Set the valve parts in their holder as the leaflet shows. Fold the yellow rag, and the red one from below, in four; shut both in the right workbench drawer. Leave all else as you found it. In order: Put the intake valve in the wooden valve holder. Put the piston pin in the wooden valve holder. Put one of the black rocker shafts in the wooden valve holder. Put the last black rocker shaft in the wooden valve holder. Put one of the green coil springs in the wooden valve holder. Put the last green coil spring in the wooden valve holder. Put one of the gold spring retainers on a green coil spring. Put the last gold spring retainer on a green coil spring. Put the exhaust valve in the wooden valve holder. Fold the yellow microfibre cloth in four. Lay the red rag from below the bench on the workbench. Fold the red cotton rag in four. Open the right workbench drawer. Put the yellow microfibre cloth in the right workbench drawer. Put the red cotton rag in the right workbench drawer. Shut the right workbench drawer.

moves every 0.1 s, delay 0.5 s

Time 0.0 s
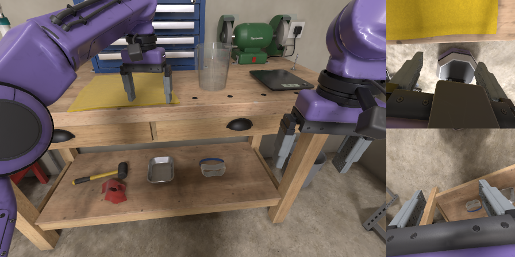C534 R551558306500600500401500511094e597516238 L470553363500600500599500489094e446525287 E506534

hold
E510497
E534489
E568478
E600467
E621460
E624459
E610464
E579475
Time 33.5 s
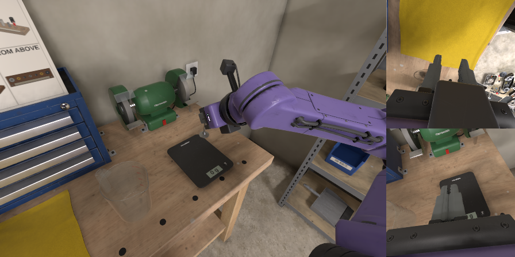C540 R506572347461564566587500550004e608562305 L389584267500600500576500435033e374557190 E475540

hold
R500498500 L501498500
R500493500e500495501 L501494500e500495500
R500486500e500487501 L500486500e500487500
R500477500e500479501 L500478499e500479500
R501470500e499473501 L500470499e500473500
R501467500e499470500 L500467499e501470500
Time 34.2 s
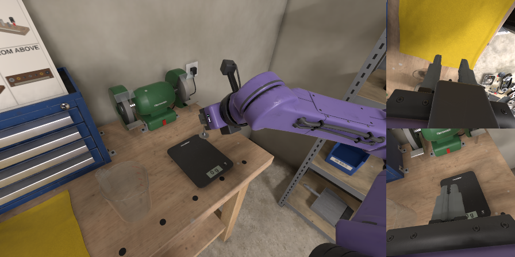C540 R506572347461564566587500550004e608562305 L389584267500600500577500436033e374556190 E475540

R501469500e499471500 L500469500e501470500
R500472500e499472500 L500472500e501472500
R500475500e500474500 L500475500e500475500
R500475500e500474500 L500475500e500475500
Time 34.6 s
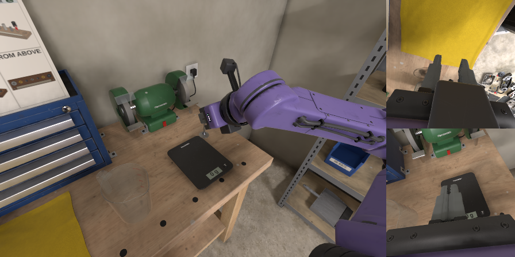C540 R506571347461564566586501550004e607561305 L389583267500600500577500436033e374555190 E475540

R500475499e500474500 L500475500e500475500
R500475499e500474500 L500475500e500474500
R500473499e500474501 L500473500e500473500
R500473500e500473501 L500473500e500473500
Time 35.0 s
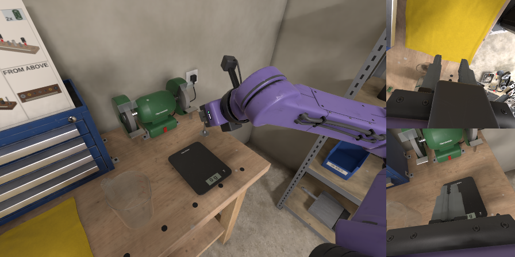C540 R506570347461564566587500550004e607561305 L389582267500600500577500436033e374554190 E475540

R500473500e500472500 L500473500e500473500
R500476500e501474500 L500476500e500475499
R500481500e501478499 L500482500e499480499
Le499488499
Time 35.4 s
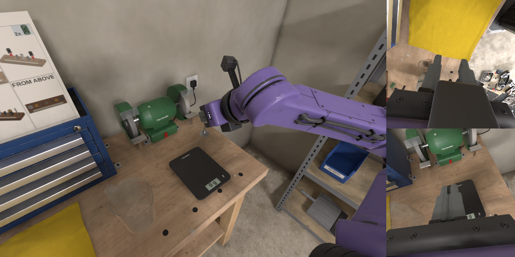C540 R506570347461564566587500550004e607562305 L389582267500600500577500436033e374556190 E475540

hold
hold
L500499500
hold
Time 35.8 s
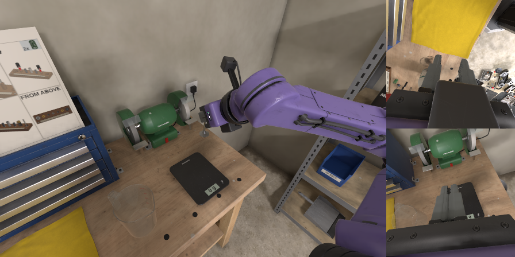C540 R506570347461564566586500550004e607561305 L389583267500600500577500436033e374555190 E475540

hold
hold
E508501
E531504
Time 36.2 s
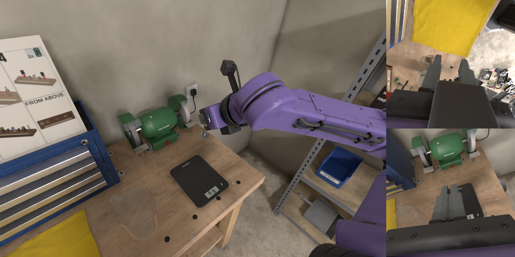C540 R506572347461564566587500550004e608563305 L389584267500600500577500436033e374557190 E475540

E564508
E598513
E626517
E642519
E644519
E632518
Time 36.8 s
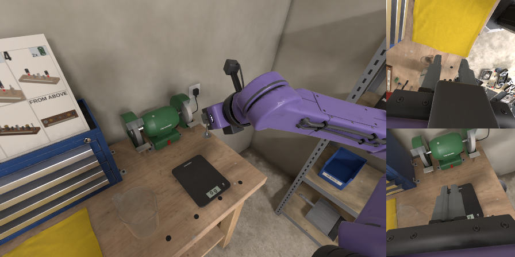C541 R514572346465564568589501545004e612562298 L392584274500600500572500431033e372557197 E479540

E607514
E572510
hold
hold
